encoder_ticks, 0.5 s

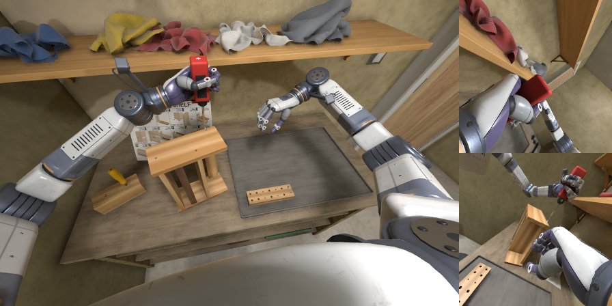R joints 51 50 -40 74 123 -94 -69, 518 -265 312, -20 39 -90, 2 92 39, 30, tips 15 24 124, 21 69 125, 4 69 126, -12 70 122, -28 72 109. L joints 61 31 -61 99 135 -20 25, 528 -85 520, -41 -91 9, -91 40 -11, 0, tips 20 -41 118, 21 -54 120, 6 -43 118, -11 -42 111, -28 -60 110. Torso joints 872. Base. Head -14 52. Camera 119 -18 736, 60 -15 -79, -24 -97 0
2626,2617,1596,2888,3447,982,1265,30,15,24,124,21,69,125,4,69,126,-12,70,122,-28,72,109,2743,2402,1358,3175,3580,1819,2327,0,20,-41,118,21,-54,120,6,-43,118,-11,-42,111,-28,-60,110,872,0,0,2048,1890,2640

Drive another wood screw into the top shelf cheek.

2630,2612,1594,2879,3445,979,1263,31,15,24,124,21,69,125,4,70,126,-12,69,122,-27,72,109,2719,2387,1371,3161,3588,1810,2312,0,20,-79,94,20,-34,112,5,-40,117,-11,-41,110,-23,-57,109,871,0,0,2048,1891,2640
